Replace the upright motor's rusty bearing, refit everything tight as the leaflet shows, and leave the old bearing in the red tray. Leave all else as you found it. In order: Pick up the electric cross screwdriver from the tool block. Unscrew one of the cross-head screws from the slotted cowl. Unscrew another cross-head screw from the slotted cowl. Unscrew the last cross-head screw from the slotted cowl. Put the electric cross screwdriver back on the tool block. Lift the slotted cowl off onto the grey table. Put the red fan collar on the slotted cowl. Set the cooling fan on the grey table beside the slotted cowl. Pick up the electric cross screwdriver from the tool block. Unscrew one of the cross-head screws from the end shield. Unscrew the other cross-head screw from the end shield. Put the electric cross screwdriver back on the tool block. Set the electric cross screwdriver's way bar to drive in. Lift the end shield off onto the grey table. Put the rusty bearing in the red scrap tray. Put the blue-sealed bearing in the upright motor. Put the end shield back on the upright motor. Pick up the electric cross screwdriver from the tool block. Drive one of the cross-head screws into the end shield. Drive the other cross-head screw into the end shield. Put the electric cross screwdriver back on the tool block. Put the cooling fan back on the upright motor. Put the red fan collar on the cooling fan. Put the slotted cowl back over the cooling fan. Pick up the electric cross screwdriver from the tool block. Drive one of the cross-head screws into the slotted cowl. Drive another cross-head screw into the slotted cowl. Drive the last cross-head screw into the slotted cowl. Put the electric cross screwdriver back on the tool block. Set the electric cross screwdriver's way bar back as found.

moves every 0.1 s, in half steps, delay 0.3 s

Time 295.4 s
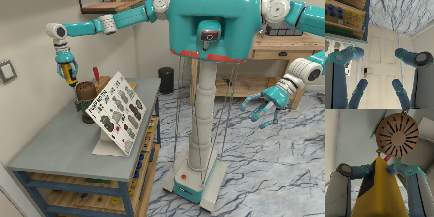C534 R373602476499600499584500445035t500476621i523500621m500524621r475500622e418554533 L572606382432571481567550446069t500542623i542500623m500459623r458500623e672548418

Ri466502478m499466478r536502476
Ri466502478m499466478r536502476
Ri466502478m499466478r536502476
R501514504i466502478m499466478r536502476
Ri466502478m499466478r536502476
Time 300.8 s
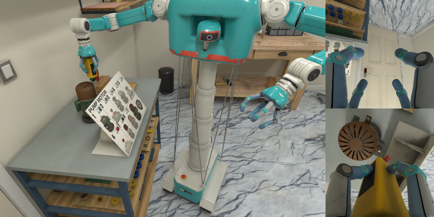C534 R398600485500600500584500445035t500476621i524500621m500524621r475500622e419555554 L571606382432571481567550446069t500542623i542500623m500459623r458500623e672548418

R503512501i467503479m499465478r536503476
R503512501i467503479m499465478r536503476
Ri467503479m499465478r536503475
Ri467503479m499465478r536503476
Ri467503479m499465478r536503476
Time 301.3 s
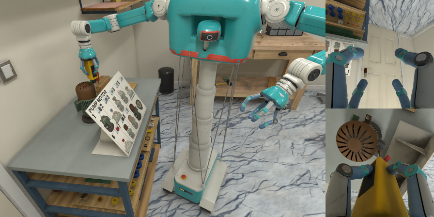C534 R398602485499600499584500445035t500476621i524500621m500524621r475500622e419556554 L572606382432571481567550445069t500542623i542500623m500459623r458500623e672548418

Rt500522488i467503479m499465478r536503476
Ri467503479m499465478r536503476
R499512503i467503479m499465478r536503476
R499514503i467503479m499465478r536503476
Ri467503479m499465477r536503475
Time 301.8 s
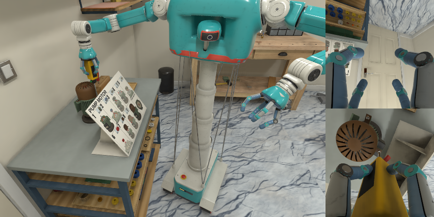C534 R398602485499600499584500445035t500476621i524500621m500524621r475500622e419556554 L572606382432571481567550446069t500542623i542500623m500459623r458500623e672548418

R501514504i467503479m499465477r536503475
Ri467503479m499465477r536503475
Ri467503480m499465478r536503476
R501514502i467503479m499465478r536503476
Ri467503479m499465477r536503475
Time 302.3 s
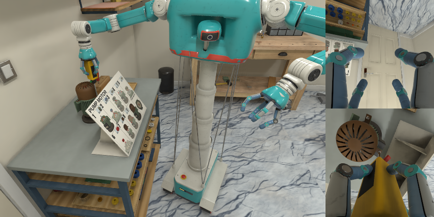C534 R398603485499600499584500445035t500476621i524500621m500524621r475500622e419556554 L572606382432571481567550446069t500542623i542500623m500459623r458500623e672548418

Ri467503479m499465477r536503475
Ri467503479m499465477r536503475
Ri467503479m499465477r536503475
Ri467503479m499465477r536503475
Ri467503479m499465477r536503475
